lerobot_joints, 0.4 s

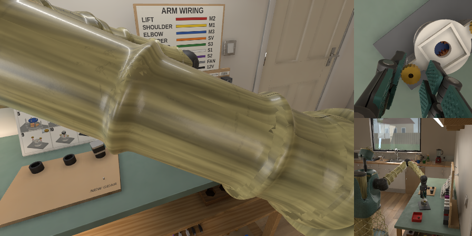R joints 114 13 -93 127 -108 75 -20, 203 -711 929, 0 1 -100, -88 47 0, 31. Torso joints 528. Camera 365 -162 1263, -20 -86 -47, -97 24 -3
{"j1.pos": 113.6, "j2.pos": 13.0, "j3.pos": -93.2, "j4.pos": 126.7, "j5.pos": -107.8, "j6.pos": 74.9, "j7.pos": -19.6, "grip.pos": 28, "t1.pos": 527.6}

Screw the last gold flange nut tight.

{"j1.pos": 121.1, "j2.pos": 12.6, "j3.pos": -90.6, "j4.pos": 126.8, "j5.pos": -111.8, "j6.pos": 67.4, "j7.pos": -66.2, "grip.pos": 27, "t1.pos": 527.5}
